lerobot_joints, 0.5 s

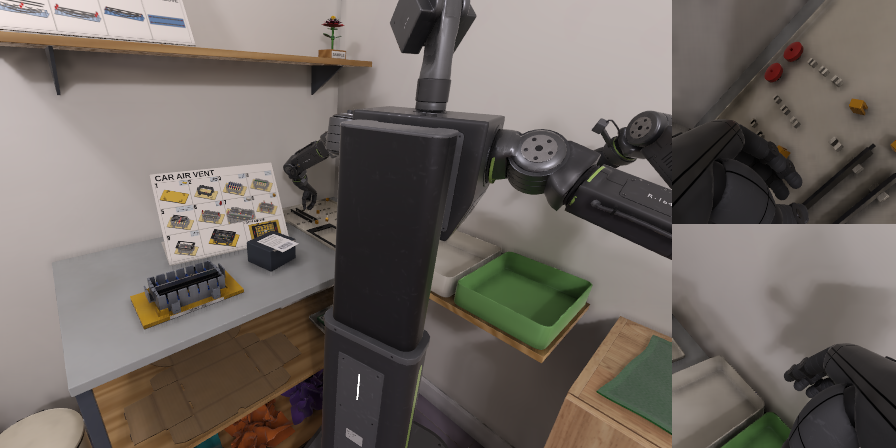R joints -40 67 65 141 106 -73 35, 324 -267 360, -11 51 -85, 98 18 -2, 81, tips 13 -10 103, 18 89 104, 3 90 105, -11 90 102, -24 88 86. L joints 79 32 127 50 -74 -65 -113, 436 623 51, -16 9 -98, -95 27 18, 11, tips 13 -27 105, 20 -51 106, 5 -51 105, -8 -34 55, -18 -34 49. Torso joints 785. Base. Camera -662 -246 578, 77 50 -40, 56 -83 4
{"right_j1.pos": -39.7, "right_j2.pos": 67.4, "right_j3.pos": 65.5, "right_j4.pos": 140.6, "right_j5.pos": 105.9, "right_j6.pos": -72.6, "right_j7.pos": 35.4, "right_grip.pos": 100, "right_thumb_x.pos": 12.6, "right_thumb_y.pos": -10.3, "right_thumb_z.pos": 103.3, "right_index_x.pos": 17.7, "right_index_y.pos": 89.0, "right_index_z.pos": 104.3, "right_middle_x.pos": 3.3, "right_middle_y.pos": 89.5, "right_middle_z.pos": 105.3, "right_ring_x.pos": -10.5, "right_ring_y.pos": 89.9, "right_ring_z.pos": 102.2, "right_little_x.pos": -23.6, "right_little_y.pos": 87.9, "right_little_z.pos": 85.7, "left_j1.pos": 78.9, "left_j2.pos": 32.4, "left_j3.pos": 127.1, "left_j4.pos": 49.7, "left_j5.pos": -73.8, "left_j6.pos": -65.1, "left_j7.pos": -112.7, "left_grip.pos": 14, "left_thumb_x.pos": 12.8, "left_thumb_y.pos": -27.3, "left_thumb_z.pos": 104.8, "left_index_x.pos": 20.4, "left_index_y.pos": -51.0, "left_index_z.pos": 105.8, "left_middle_x.pos": 5.3, "left_middle_y.pos": -50.8, "left_middle_z.pos": 105.1, "left_ring_x.pos": -8.2, "left_ring_y.pos": -34.1, "left_ring_z.pos": 55.2, "left_little_x.pos": -18.3, "left_little_y.pos": -33.5, "left_little_z.pos": 49.2, "t1.pos": 785.1, "forward.pos": 0.0, "left.pos": 0.0, "turn_left.pos": 0.0}

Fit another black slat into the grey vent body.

{"right_j1.pos": -39.6, "right_j2.pos": 67.5, "right_j3.pos": 65.6, "right_j4.pos": 140.5, "right_j5.pos": 106.0, "right_j6.pos": -72.7, "right_j7.pos": 35.5, "right_grip.pos": 100, "right_thumb_x.pos": 12.5, "right_thumb_y.pos": -10.3, "right_thumb_z.pos": 103.3, "right_index_x.pos": 17.8, "right_index_y.pos": 89.0, "right_index_z.pos": 104.3, "right_middle_x.pos": 3.3, "right_middle_y.pos": 89.5, "right_middle_z.pos": 105.3, "right_ring_x.pos": -10.6, "right_ring_y.pos": 89.9, "right_ring_z.pos": 102.2, "right_little_x.pos": -23.7, "right_little_y.pos": 87.8, "right_little_z.pos": 85.8, "left_j1.pos": 73.6, "left_j2.pos": 33.6, "left_j3.pos": 128.6, "left_j4.pos": 43.8, "left_j5.pos": -71.4, "left_j6.pos": -63.5, "left_j7.pos": -110.8, "left_grip.pos": 14, "left_thumb_x.pos": 12.8, "left_thumb_y.pos": -27.2, "left_thumb_z.pos": 104.7, "left_index_x.pos": 20.4, "left_index_y.pos": -51.6, "left_index_z.pos": 105.9, "left_middle_x.pos": 5.3, "left_middle_y.pos": -50.3, "left_middle_z.pos": 105.1, "left_ring_x.pos": -8.2, "left_ring_y.pos": -34.1, "left_ring_z.pos": 55.3, "left_little_x.pos": -18.1, "left_little_y.pos": -33.5, "left_little_z.pos": 49.0, "t1.pos": 784.3, "forward.pos": -0.1, "left.pos": -0.1, "turn_left.pos": 0.0}
